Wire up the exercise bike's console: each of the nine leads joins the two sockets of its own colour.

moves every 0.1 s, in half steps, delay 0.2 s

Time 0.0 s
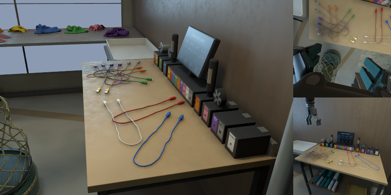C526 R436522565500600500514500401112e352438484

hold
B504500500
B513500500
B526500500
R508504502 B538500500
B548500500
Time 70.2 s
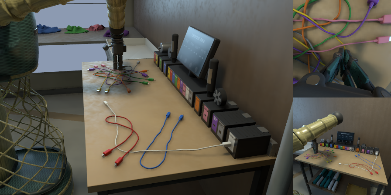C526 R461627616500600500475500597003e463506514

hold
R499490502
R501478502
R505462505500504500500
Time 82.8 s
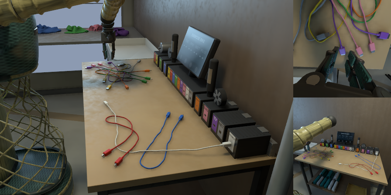C526 R445615643500600500400500508034e464510535

R492500490500582500504e494478498
R493500488500582500500e492474500
R492498490500584500503e492476500
R492498490500584500500e494480500
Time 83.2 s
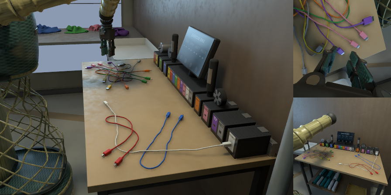C526 R444613641501600500422500562041e463505534

R492498490500582500503
R492500492500582500500
R490500491500584500503e491476504
R492498490500584500500e492478500
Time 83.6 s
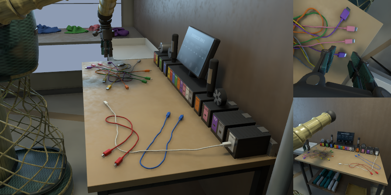C526 R442613639501600500473500596048e461499535

R493500488499584502504e489472501
R490500489500582500500e488470505
R488502489500580500500e488474505
R488510484500564500500e491480502
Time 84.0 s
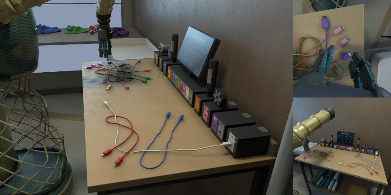C526 R441613636500600500535500594055e458494535

R489516480500544500500
R491512487500522500500
R495506495
hold
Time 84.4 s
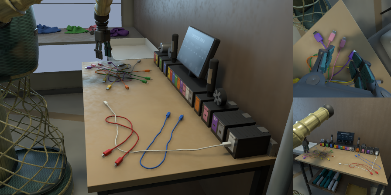C526 R438615633500600500570500571055e457491536

hold
R500500500
hold
hold
R490512506500500500474
